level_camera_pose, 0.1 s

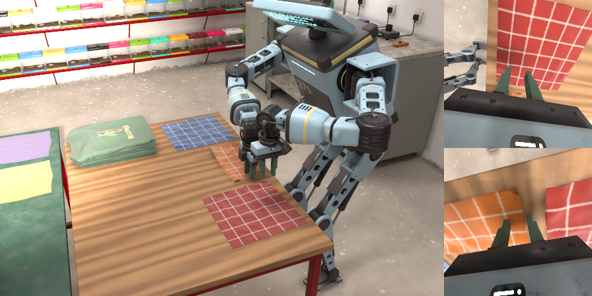R 91 897 1340, -3 100 7, 39 8 -92, 34. L 142 783 1170, 0 100 0, -93 0 -36, 29. Base. Camera 1693, -1 50 86, 100 2 0
R523724585497600507539508408034 L535696542500600500407500464029 B500500500

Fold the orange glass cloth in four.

R523725585496600507539508408034
